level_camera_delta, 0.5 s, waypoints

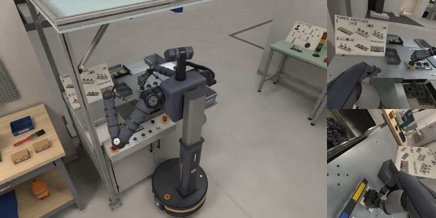R -224 1169 1777, -20 94 28, -83 -1 -56, 0, tips 15 38 125, 16 56 126, 6 44 74, -10 41 66, -21 39 60. L -339 989 1347, 54 71 45, 70 -9 -71, 96, tips 15 12 123, 21 -106 124, 4 -106 125, -13 -107 122, -28 -104 102. Base. Camera 1350, -1 64 77, 100 2 0

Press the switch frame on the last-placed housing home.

R501510499500500500501t501511497i502489497m500500497r500500497l501500497 L500500500t500500500 B500500500
